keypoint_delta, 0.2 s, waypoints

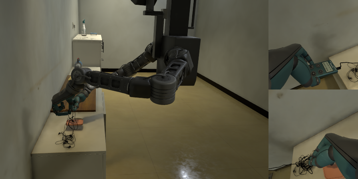R -361 578 1487, 17 36 -92, -90 44 1, 0, tips 15 41 125, 17 50 125, 6 45 63, -10 43 56. L -314 436 1080, 2 96 27, 98 -7 17, 25, tips 14 -20 124, 14 -75 125, 6 -45 63, -10 -43 55. Base. Camera 715, 1 28 96, 100 -4 0

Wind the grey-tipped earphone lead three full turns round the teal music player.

R499500501505498500497502500t503526489i505476488m500500500r500500500 L500499497486502499516499504t503473493i504527493m500500500r500501501 B500500500
